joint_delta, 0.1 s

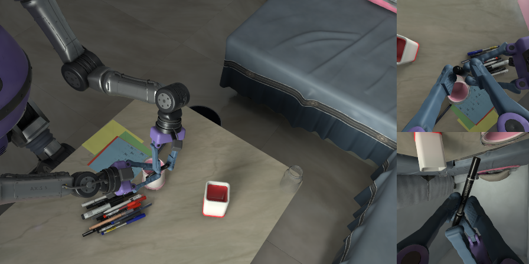R joints 45 -5 -84 47 -4 6 74, 544 199 185, 44 84 -33, -77 54 35, 9. L joints 28 1 4 80 23 -98 158, 568 212 227, 18 -38 -91, -42 -86 28, 24. Torso joints 161. Camera 945 -284 1194, -30 53 -79, 81 58 8

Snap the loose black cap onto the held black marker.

R500500500500500500500491 L515500500492499494502500
